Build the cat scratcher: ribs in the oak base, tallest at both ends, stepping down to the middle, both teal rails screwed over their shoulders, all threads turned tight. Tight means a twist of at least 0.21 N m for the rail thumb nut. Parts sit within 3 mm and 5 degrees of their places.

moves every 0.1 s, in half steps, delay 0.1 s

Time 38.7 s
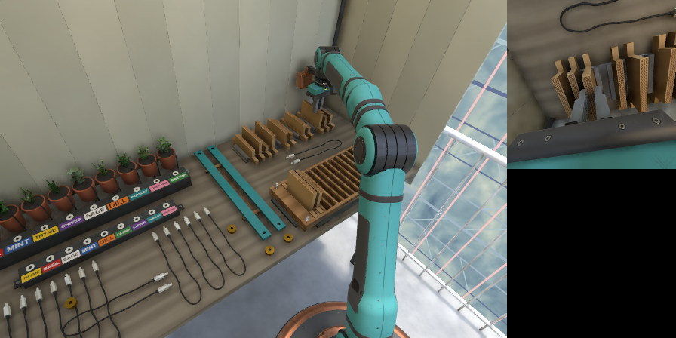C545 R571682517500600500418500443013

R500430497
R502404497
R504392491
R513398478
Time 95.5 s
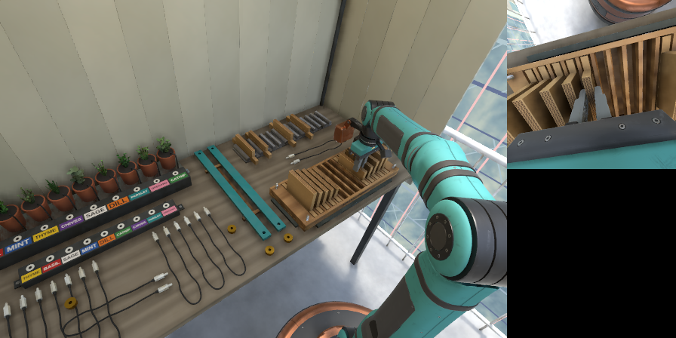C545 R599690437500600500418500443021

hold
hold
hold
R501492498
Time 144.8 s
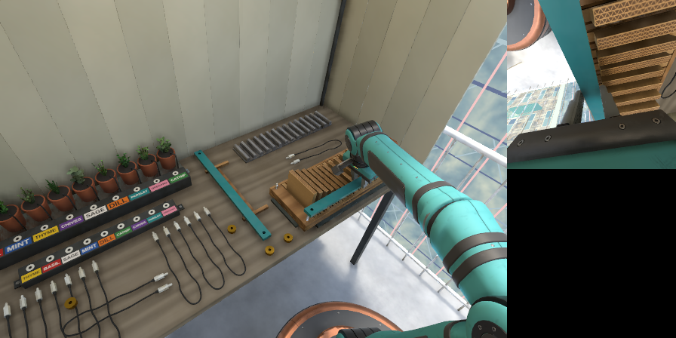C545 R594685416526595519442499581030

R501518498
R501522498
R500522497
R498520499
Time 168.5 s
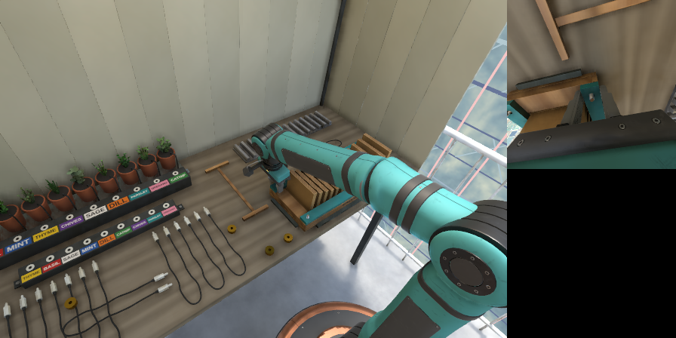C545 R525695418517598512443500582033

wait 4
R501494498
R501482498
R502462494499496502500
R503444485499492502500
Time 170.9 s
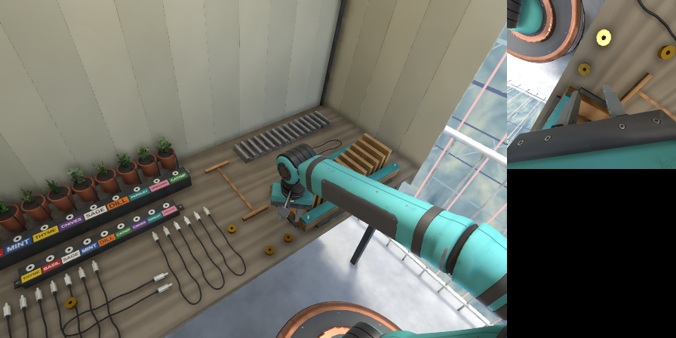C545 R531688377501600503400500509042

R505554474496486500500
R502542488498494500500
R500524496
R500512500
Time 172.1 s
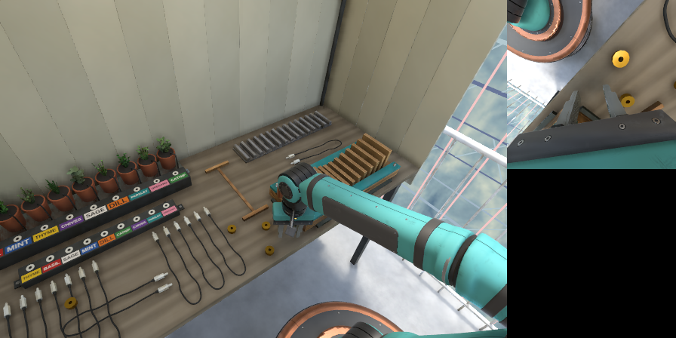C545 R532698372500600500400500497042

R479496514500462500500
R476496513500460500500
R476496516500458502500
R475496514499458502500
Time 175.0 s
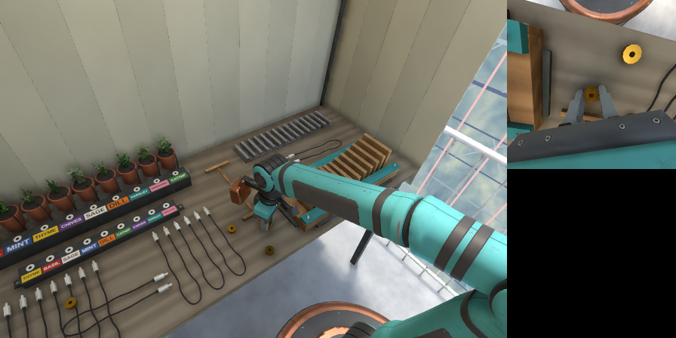C545 R517700382500600499452499412027

R555436503502460499500
R557446502502458499500
R558450502500458500500
R559456503500458500500
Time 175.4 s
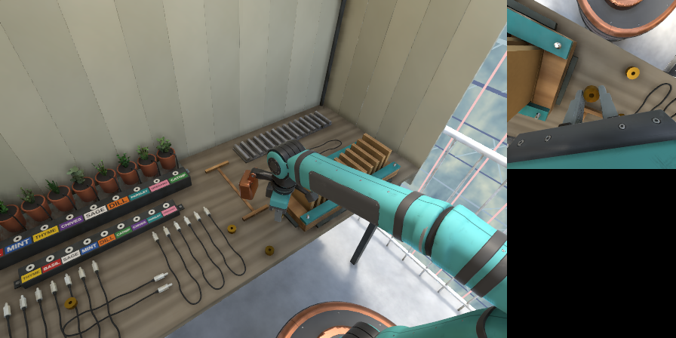C545 R526688383500600500475500403027

R558460503500458498500
R557464503500456498500
R556468503500456498500
R556478503500458498500
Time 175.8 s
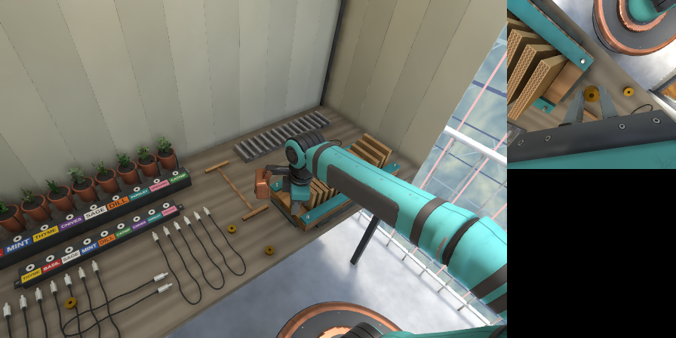C545 R536680384500600500501500400027

R552492502500462498500
R536506501500474500500
R520516500500486500500
R506514500
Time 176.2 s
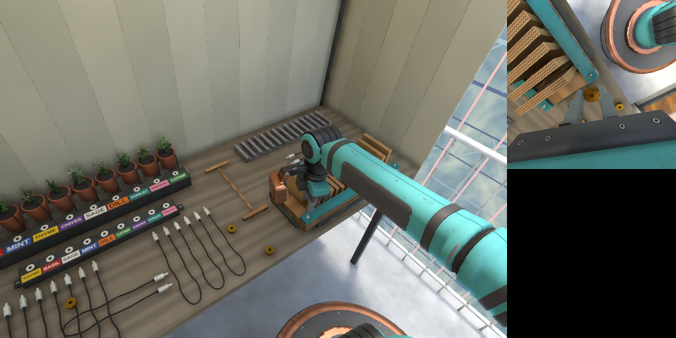C545 R546678384500600500525500403027

hold
hold
hold
R504514501
R508528500
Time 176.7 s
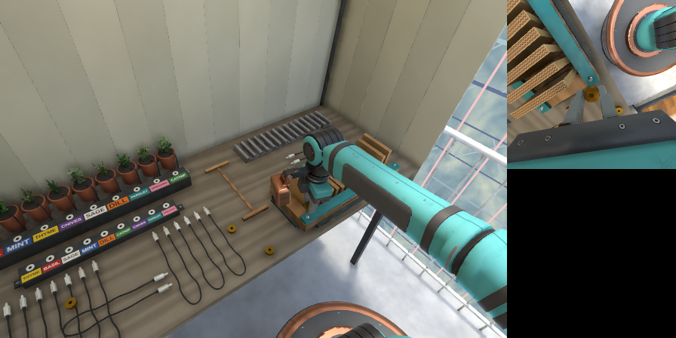C545 R546679384500600500527500404027

R508540500
R508542500
R504538501502498501500
R502530501
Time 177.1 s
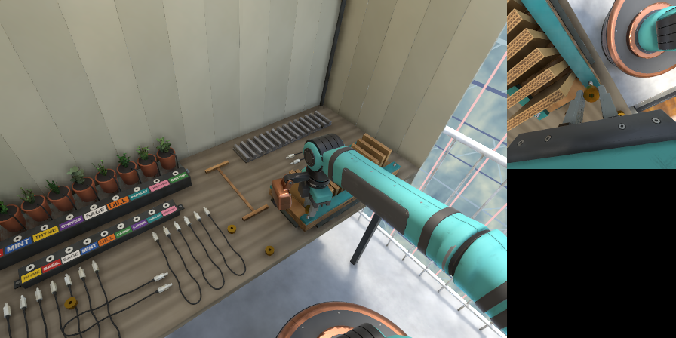C545 R548685385500600500527500404027

R501520498
R501516498500500500500
R501514498
R500512500
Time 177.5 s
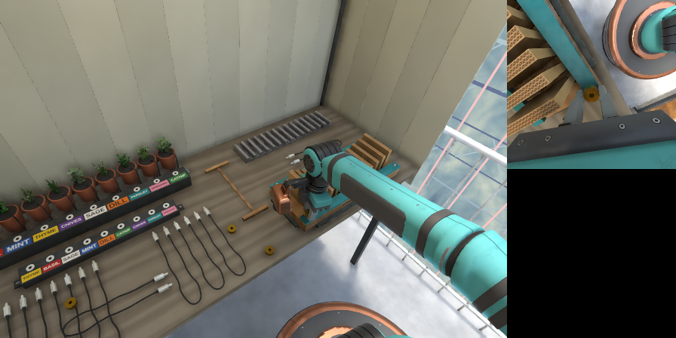C545 R548689385500600500528500404027

R500510500
R500508500
R501506498
hold
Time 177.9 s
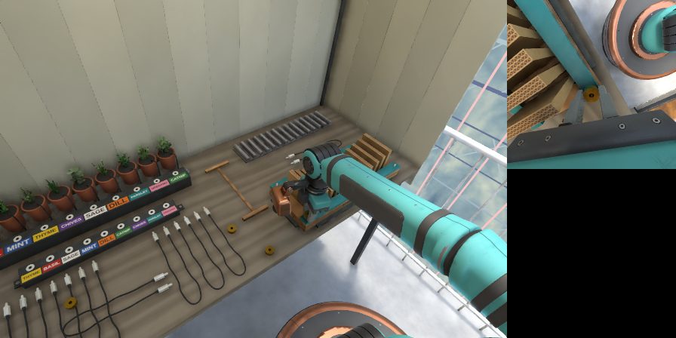C545 R548691385500600500528500404026

hold
R501506498500524500500
R501506498500552500500
R500506500500584500500
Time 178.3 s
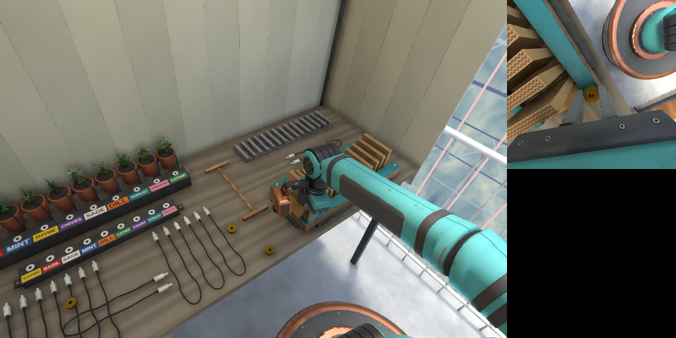C545 R548691385500600500525500403025

R500506500500606500500
R500506500500618500500
R500506500500624500500
R500506500500624500500
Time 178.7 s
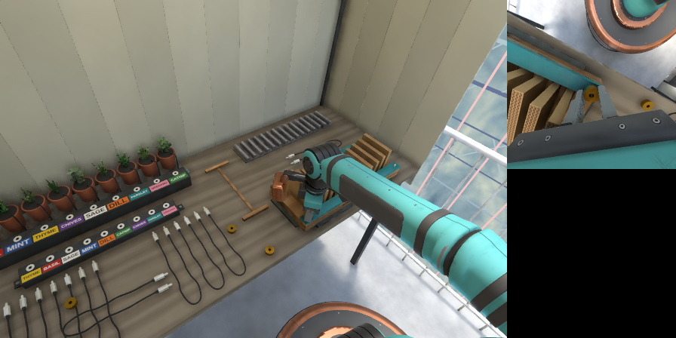C545 R548691385500600500466500406025

R500506500500624500500
R500506500500624500500
R500506500500624500500
R502506501500624500500
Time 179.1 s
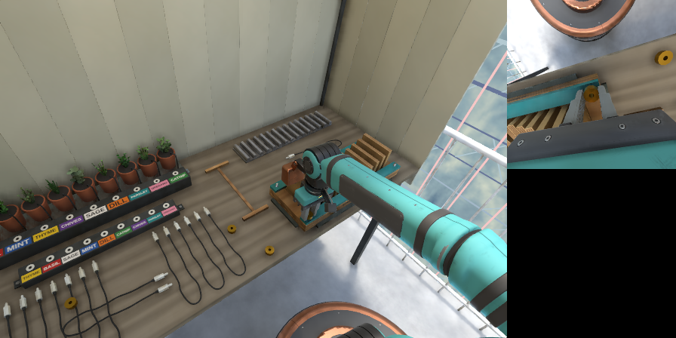C545 R548691385500600500410500456025

R502506501500624500500
R502506500500624500500
R502506500500624500500
R502506499500624500500
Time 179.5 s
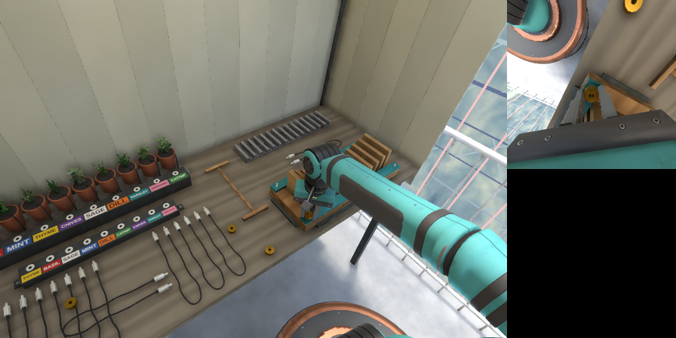C545 R548691385500600500405500531025

R502506499500624500500
R503506500500624500500
R503506500500624500500
R503506499500624500500
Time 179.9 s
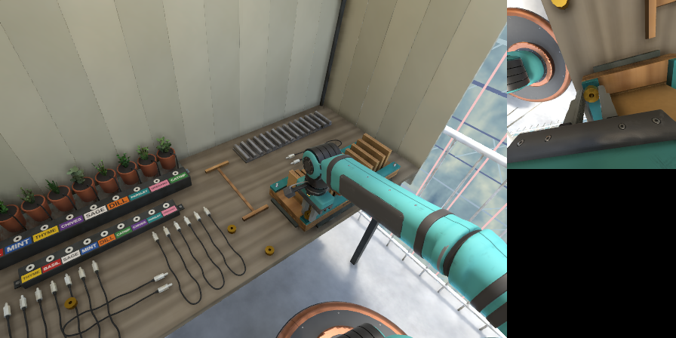C545 R548691385500600500454500589025

R502506499500624500500
R502506498500624500500
R502506500500622500500
R502506499500608500500
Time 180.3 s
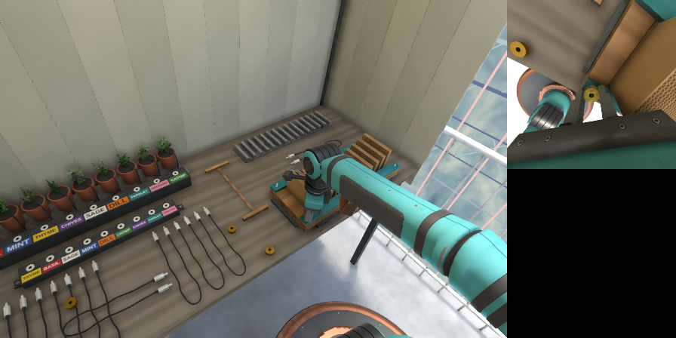C545 R548691385500600500529500596025

R502506499500588500500
R502506499500556500500
hold
hold
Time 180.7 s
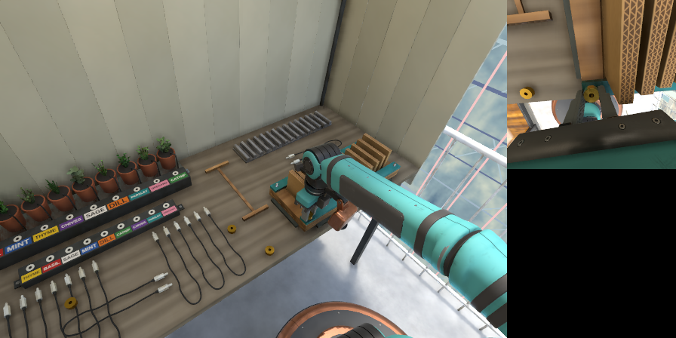C545 R548691385500600500576500565025

hold
R500500500
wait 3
R501502498500474500510
R501504498500446500506
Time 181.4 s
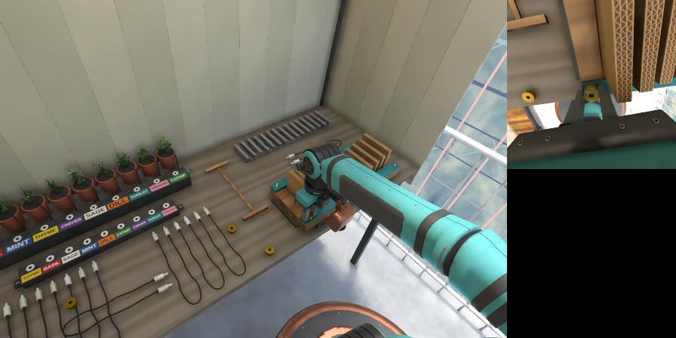C545 R548691385500600500578500563025

R501504498500410500500
R501504499501386499500
R502502499502372499500
R500500500502368499500
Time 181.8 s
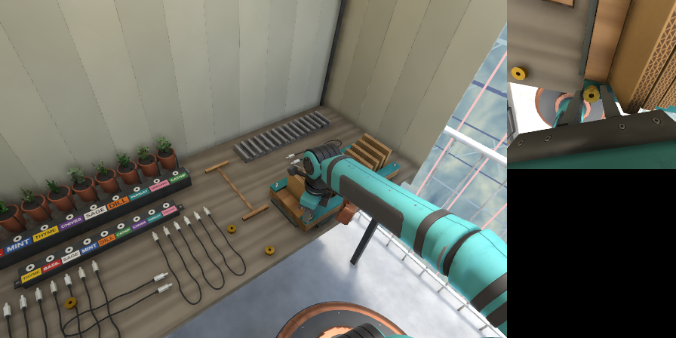C545 R548692385500600500541500591031

R500500500500368500500
R500500500500368500500
R500500498500368500500
R501500498500368500500
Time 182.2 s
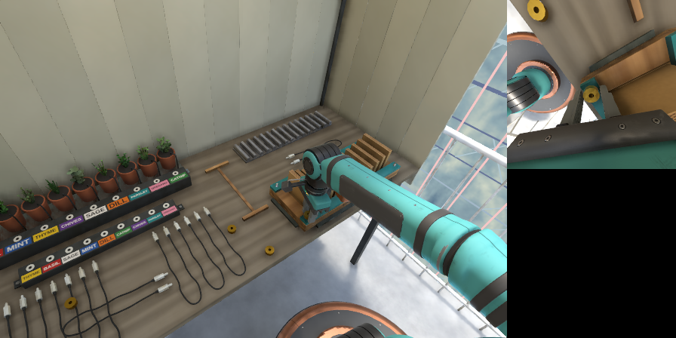C545 R548692385500600500460500592031

R501500498501368498500
R500502500501368499500
R500500500500368500500
R499500498500366500500
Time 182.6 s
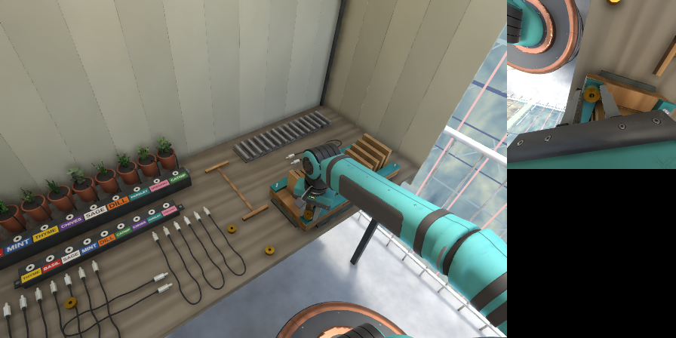C545 R548692385501600500405500532031

R502500498500366502500
R500502498500368502500
R502502501500368500500
R500500500500368500500
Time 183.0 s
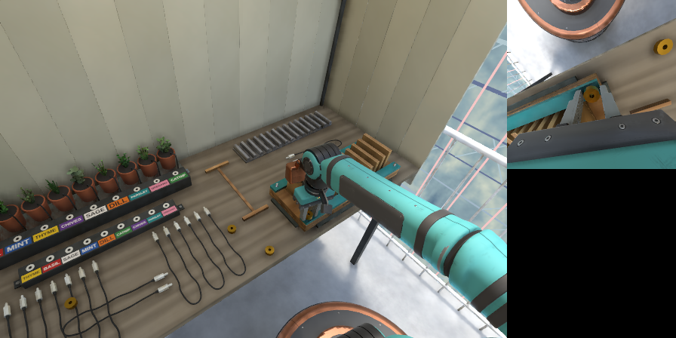C545 R548691385500600500413500451031

R500500500500368500500
R502500499500368500500
R500500500500368500500
R500500498500368500500
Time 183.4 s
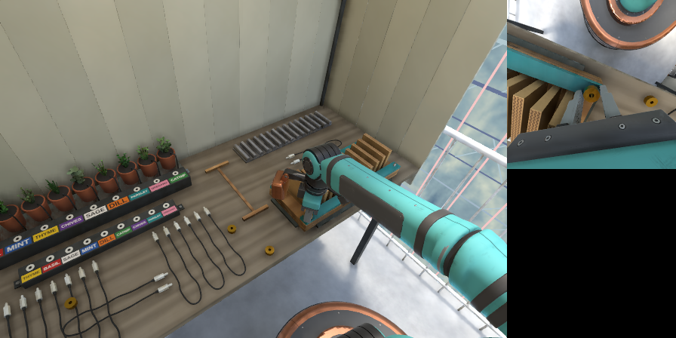C545 R548691385500600500477500403031

R500500498498368500500
R500502498498368500500
R500500500500368500500
R500500500500370500500
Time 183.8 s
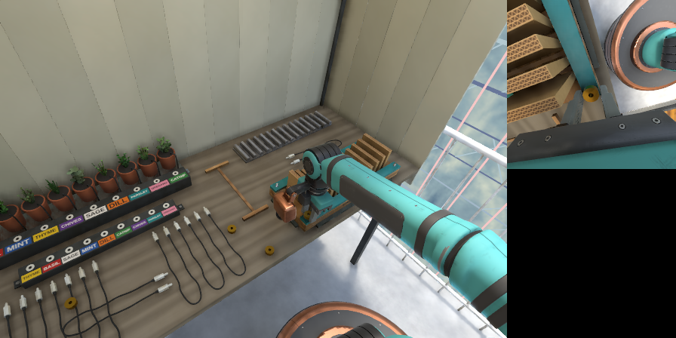C545 R548691385500600500556500417031

R500500500500384500500
R502502499499404498500
R500502500500440500500
hold
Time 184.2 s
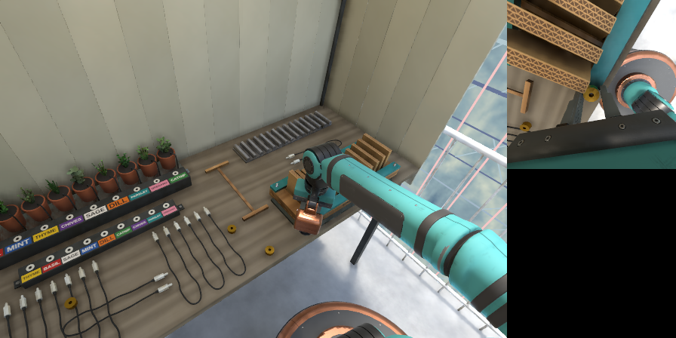C545 R548691385500600500597500477031

hold
hold
R502500498500526500469
R500502498500556500500
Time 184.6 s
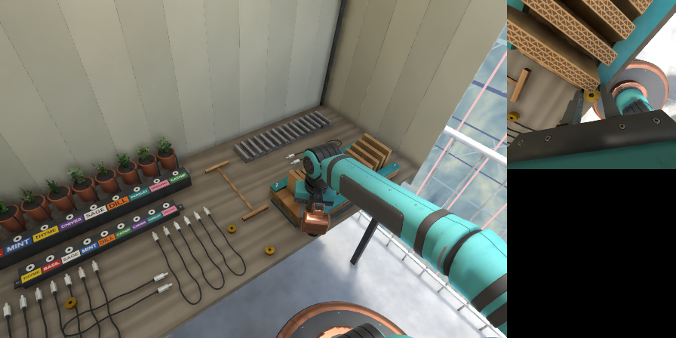C545 R548691385500600500599500489031

R500502498500592500500
R500502498500614500500
R501502497500628500500
R501502497500628500500
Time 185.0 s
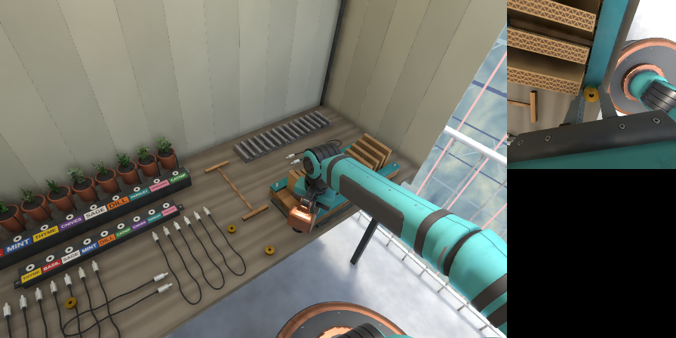C545 R548691385500600500583500445025

R501502499500602500500
R501502498500572500500
R501502498500550500500
R501502498500544500500
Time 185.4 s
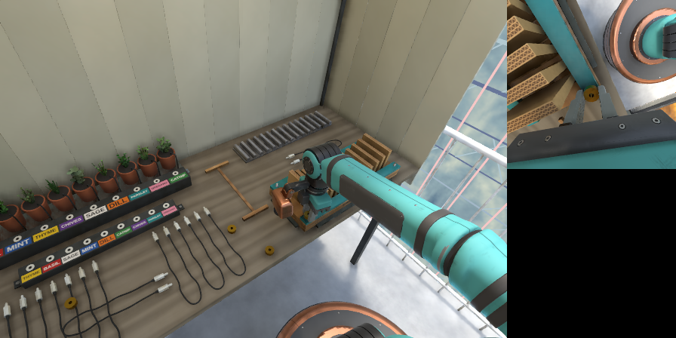C545 R548691385500600500535500406025

R500502498500542500500
R500502498500546500500
R500502498500572500500
R500502498500602500500
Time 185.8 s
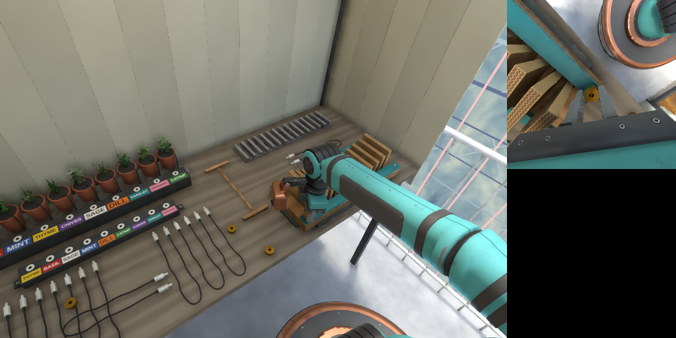C545 R548691385500600500507500400025

R500502498500624500500
R499502498500630500500
R499502498500632500500
R500502500500632500500
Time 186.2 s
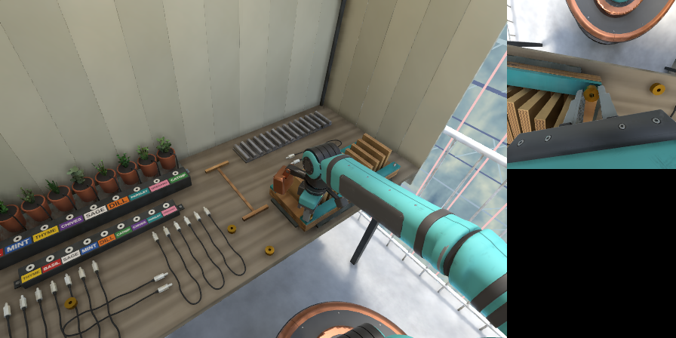C545 R548691385500600500439500421025

R501502498500632500500
R501502498500632500500
R501502498500632500500
R500502498500634500500
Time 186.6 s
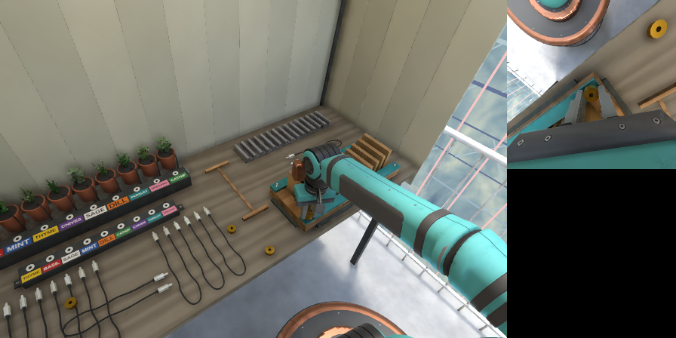C545 R548691385500600500400500492025

R500502498500634500500
R500502500500630500500
R502502499500604500500
R501502499500574500500
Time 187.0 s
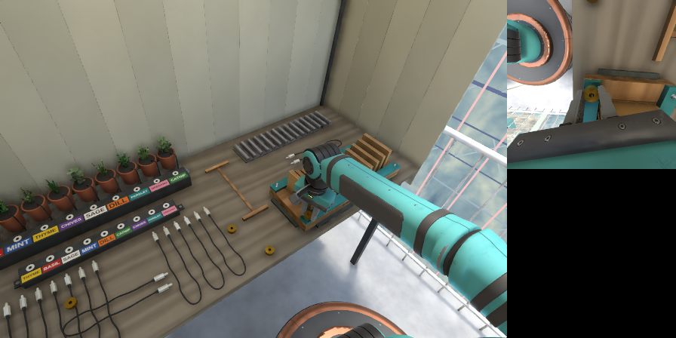C545 R548691385500600500427500568025

R501502498500552500500
R501502498500544500500
R501502498500542500500
R501502498500544500500
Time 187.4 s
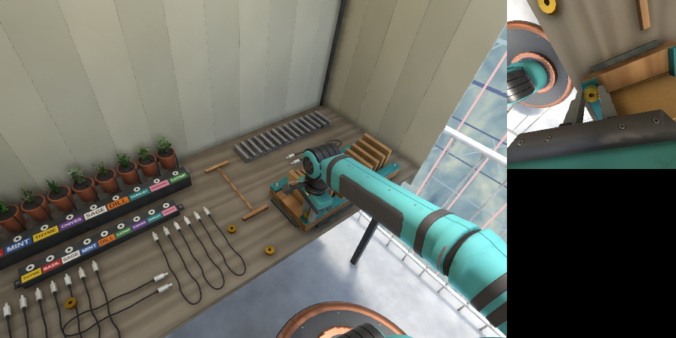C545 R548691385500600500461500592025

R501502498500568500500
R501502498500598500500
R500502498500622500500
R500502498500630500500
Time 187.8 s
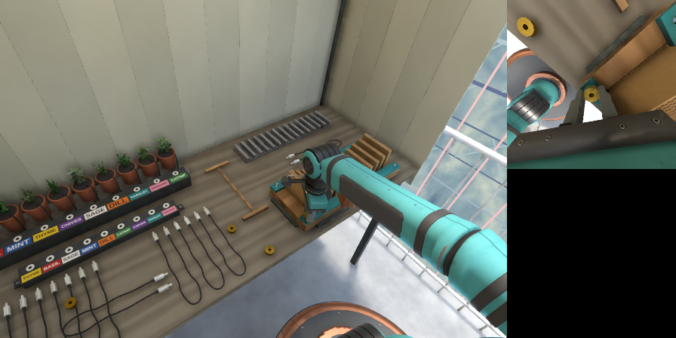C545 R548691385500600500501500600025

R502502498500620500500
R502502499500600500500
R502502499500566500500
hold
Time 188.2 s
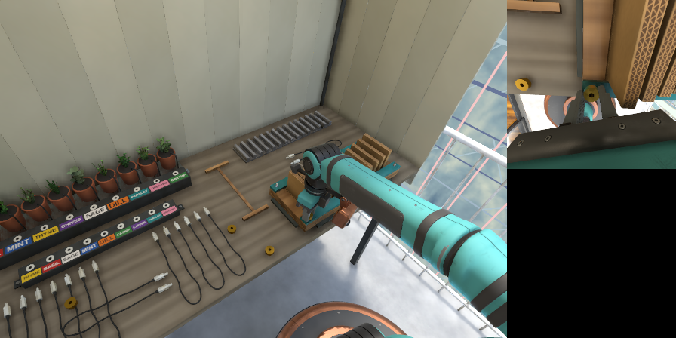C545 R548691385500600500563500577025

R501502498500510500500
hold
hold
R501502498500474500510
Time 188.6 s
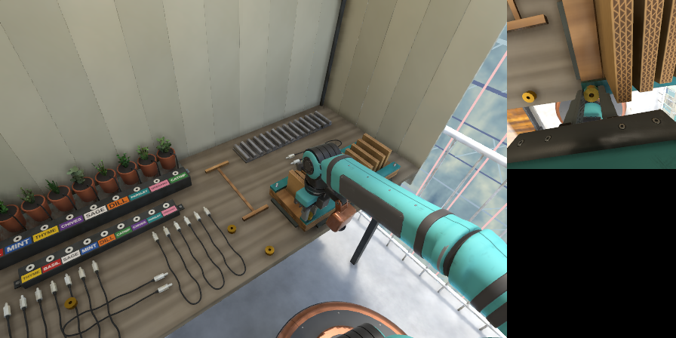C545 R548691385500600500578500562025

R501502498500444500506
R501500498500408500500
R500500500501384499500
R500500500502372499500
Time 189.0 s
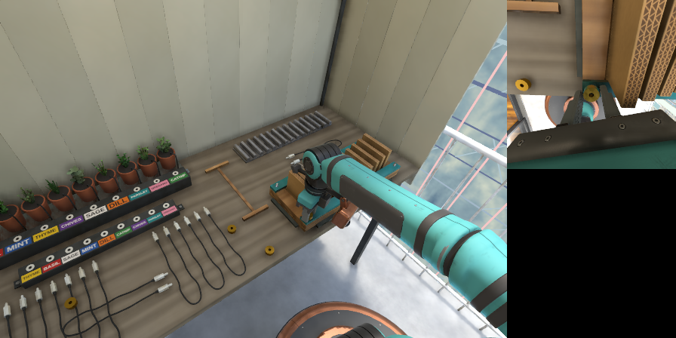C545 R548691385500600500558500582031

R499502498500368500500
R500500498500368500500
R500500498500368500500
R500500500502368500500
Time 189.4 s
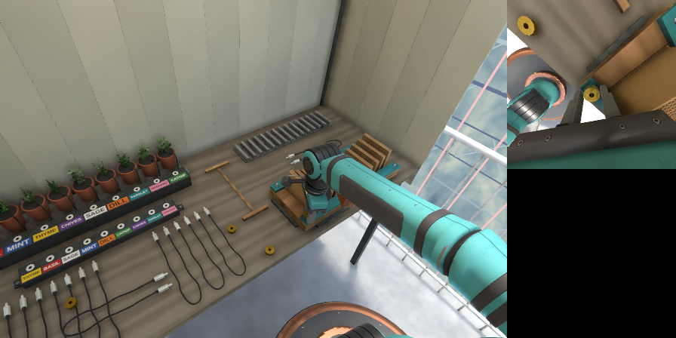C545 R548691385500600500480500598031

R500502500500368500500
R501502498500366500500
R501502499500366500500
R502500499500368500500
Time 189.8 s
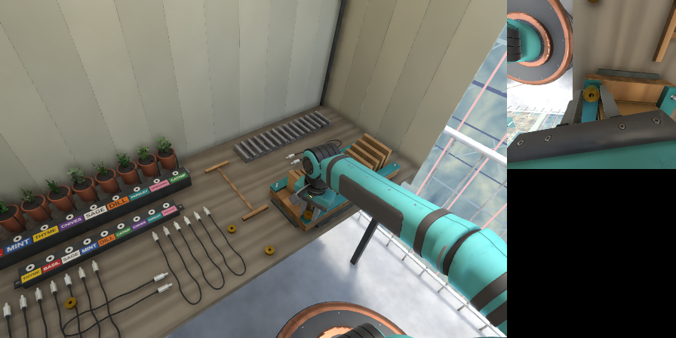C545 R548691385500600500414500551031

R500500500500368500500
R500500500500368500500
R500502498500368502500
R501502498499368502500
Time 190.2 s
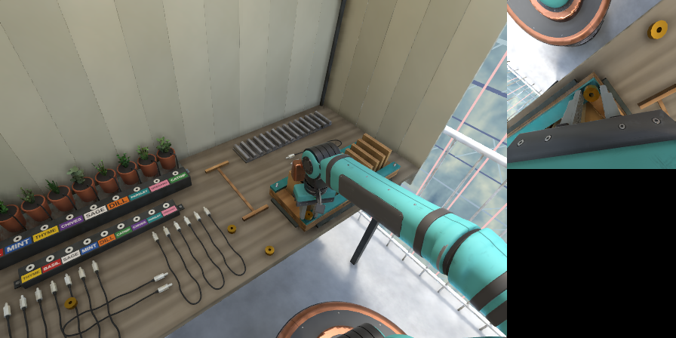C545 R548691385501600500404500471031

R501502498500368500500
R500500500500368500500
R500500500500368500500
R500500500500368500500
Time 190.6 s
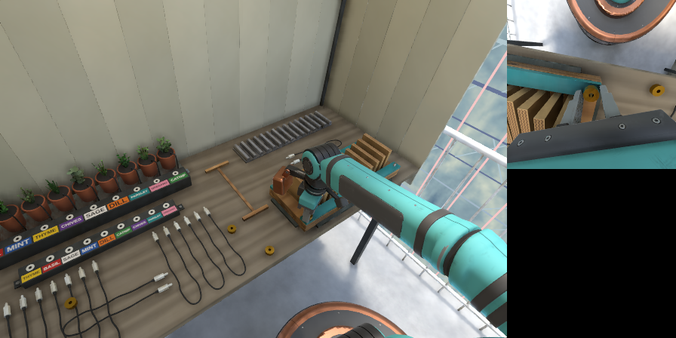C545 R548691385500600500448500414031

R502500500500368500500
R500502498500368500500
R500502498500368500500
R500502500498366499500
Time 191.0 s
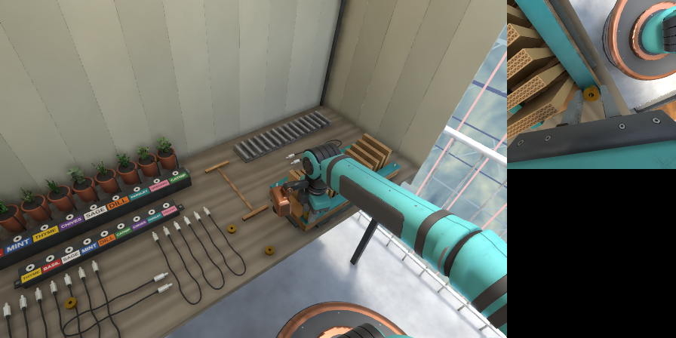C545 R548691385500600501538500407031

R500500500498370499500
R500500500499384499500
R502500499500406500500
R502502499500440500500
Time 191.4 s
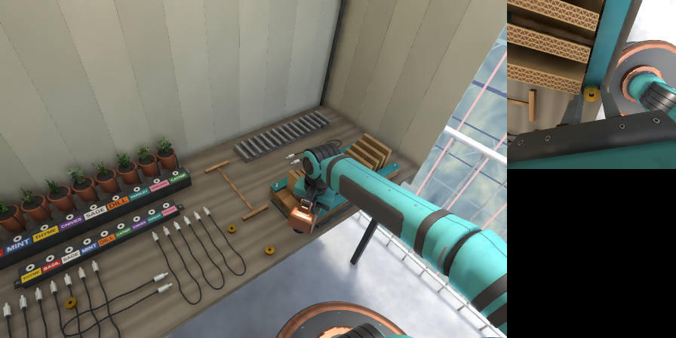C545 R548691385500600500593500463031

hold
hold
hold
R500500498500526500469
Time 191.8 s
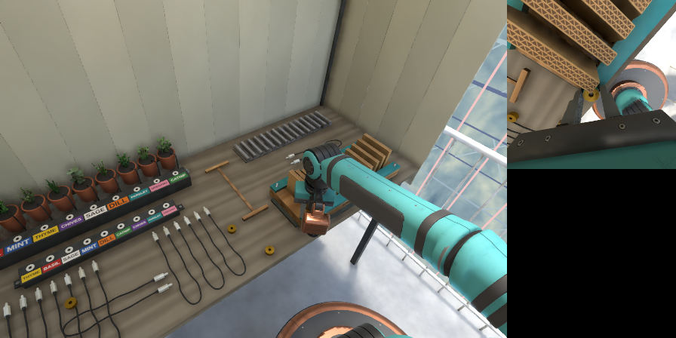C545 R548691385500600500599500489031

R500500498500556500500
R500500498500592500500
R500500500500614500500
R500500500501628502500
